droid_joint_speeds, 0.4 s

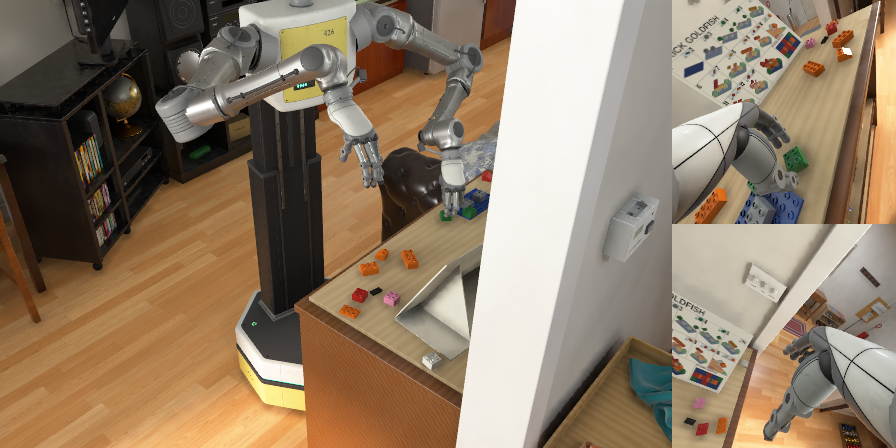R joints 71 59 -40 99 -117 90 -133, 659 -201 457, 0 0 -100, 100 0 0, 104, tips 9 -10 133, 25 112 135, 7 113 135, -11 113 131. L joints 4 65 -55 126 7 -43 52, 425 277 51, 0 0 -100, -90 44 0, 47, tips 13 -19 134, 25 -82 135, 6 -82 135, -11 -44 71. Torso joints 902. Base. Camera 1718 -911 1187, -70 43 -57, 53 85 -2

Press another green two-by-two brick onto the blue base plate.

[0.00, 0.00, 0.00, 0.00, 0.00, 0.00, 0.00, 0.00, 0.000, 0.000, 0.000, 0.000, 0.000, 0.000, 0.000, 0.000, 0.000, 0.000, 0.000, 0.000, 0.01, -0.04, -0.05, -0.10, -0.07, 0.07, 0.03, 0.69, 0.004, -0.016, 0.000, 0.000, 0.016, 0.000, 0.000, 0.016, 0.000, 0.000, 0.000, 0.000, -0.001, 0.000, 0.000, 0.000]
